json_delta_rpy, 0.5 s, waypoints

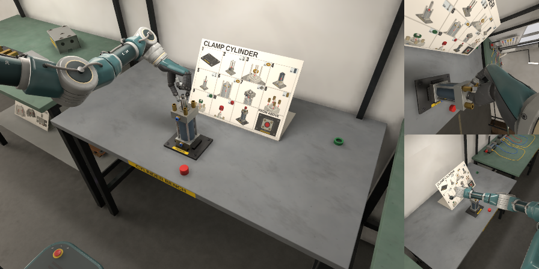R 638 -364 194, -39 -31 -87, 63 -77 -1, 1, tips 15 35 124, 16 58 125, 7 44 67, -10 40 59, -21 39 54. Base. Camera -12 -885 771, 61 42 -67, 52 -85 -6

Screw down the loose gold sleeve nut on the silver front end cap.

{"arm": {"position": {"x": -0.1, "y": -0.1, "z": 1.2}, "rotation": {"roll": -0.1, "pitch": -0.3, "yaw": 0.8}, "grip": 0.00, "thumb": {"thumb_x": 1.6, "thumb_y": 6.1, "thumb_z": -1.0}, "index": {"index_x": 1.0, "index_y": -4.0, "index_z": -1.0}, "middle": {"middle_x": 0.0, "middle_y": 0.0, "middle_z": -3.7}, "ring": {"ring_x": -0.1, "ring_y": 1.1, "ring_z": -2.1}, "little": {"little_x": 0.3, "little_y": 0.4, "little_z": -1.4}}, "base": {"forward": 0.2, "left": -0.1, "turn_left": 0.0}}
